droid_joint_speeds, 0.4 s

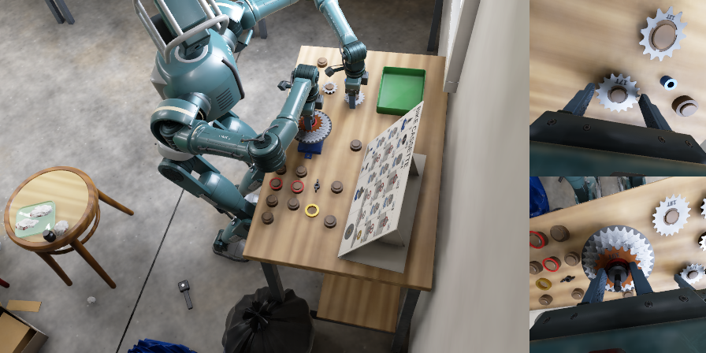R joints 103 16 -96 105 -78 85 -94, 377 1 120, 0 0 -100, -3 100 0, 41. L joints 97 43 -108 97 -87 75 -125, 484 204 24, 1 0 -100, -3 100 0, 79. Torso joints 328. Base. Camera 691 -1012 1462, -25 48 -84, 95 27 -13

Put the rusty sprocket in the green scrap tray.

[0.12, 0.00, 0.06, -0.04, 0.14, 0.07, -0.04, 0.71, 0.16, -0.01, 0.09, 0.09, 0.12, 0.18, 0.08, 0.29, 0.004, 0.000, 0.000, 0.000]
